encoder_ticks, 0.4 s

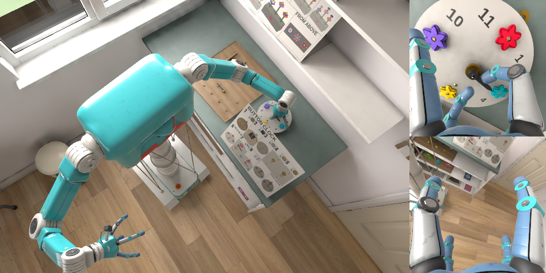R joints 14 64 19 117 -65 93 -113, 355 -339 1234, 18 73 -66, 91 -38 -18, 126, tips 0 -73 123, 72 0 123, 0 72 123, -72 0 123. L joints 7 47 5 76 -135 90 67, 362 591 873, 0 1 -100, 18 98 1, 21, tips 0 17 111, 91 0 113, 0 -17 111, -96 0 109. Torso joints 593. Base. Camera 521 -137 2346, -22 22 -95, 68 73 1
2204,2779,2268,3374,1304,3110,760,126,0,-73,123,72,0,123,0,72,123,-72,0,123,2126,2579,2110,2912,509,3076,2816,21,0,17,111,91,0,113,0,-17,111,-96,0,109,593,0,0,2048

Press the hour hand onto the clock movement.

2204,2779,2269,3374,1304,3110,760,126,0,-73,123,72,0,123,0,72,123,-72,0,123,2103,2583,2119,2932,516,3076,2817,21,0,17,111,95,0,110,0,-18,111,-96,0,108,593,0,0,2048
